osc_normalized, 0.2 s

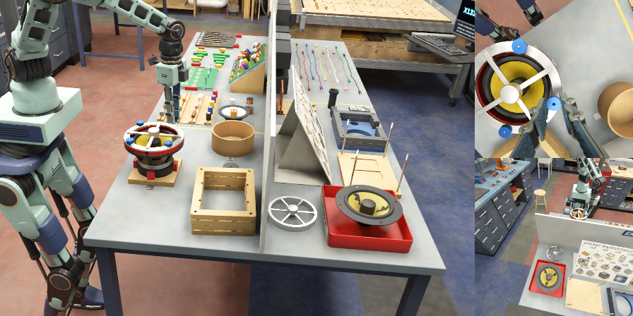R 449 67 191, 0 -1 -100, 26 97 -1, 23. Base. Camera 757 -1196 831, -6 85 -53, 99 10 4

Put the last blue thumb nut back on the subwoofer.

[0.031, -0.002, 0.000, 0.000, 0.000, 0.000, 0.73, 0.000, 0.000, 0.000]
